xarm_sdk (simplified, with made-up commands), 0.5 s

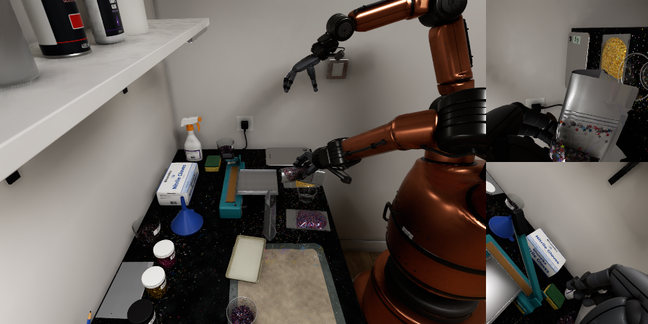R 522 -238 414, 0 0 -100, 100 0 0, 81, tips 13 -10 103, 18 89 104, 3 90 105, -11 90 102. L 529 -69 176, 57 -9 -81, 10 99 -4, 28, tips 13 -19 104, 18 -59 105, 4 -60 105, -11 -55 102. Camera 662 703 717, 6 -84 -54, -100 -5 -3
right.set_servo_cartesian([521.8, -238.0, 413.9, -180.0, 0.0, 90.0])
right.set_gripper_position(850)
right.move_thumb(12.5, -10.3, 103.3)
right.move_index(17.8, 89.0, 104.3)
right.move_middle(3.3, 89.6, 105.3)
right.move_ring(-10.6, 89.9, 102.2)
left.set_servo_cartesian([529.2, -69.4, 176.3, -177.3, 35.4, 175.9])
left.set_gripper_position(291)
left.move_thumb(13.2, -19.4, 104.1)
left.move_index(17.7, -59.3, 104.9)
left.move_middle(3.6, -59.8, 105.3)
left.move_ring(-10.6, -54.9, 102.1)

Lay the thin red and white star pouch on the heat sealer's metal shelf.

right.set_servo_cartesian([521.8, -237.7, 414.0, -180.0, 0.0, 90.0])
left.set_servo_cartesian([621.0, -144.5, 148.6, -176.6, 36.9, 180.2])
left.set_gripper_position(285)
left.move_thumb(13.1, -20.1, 104.0)
left.move_index(17.7, -59.2, 104.9)
left.move_middle(3.6, -59.7, 105.3)
left.move_ring(-10.6, -54.4, 102.0)
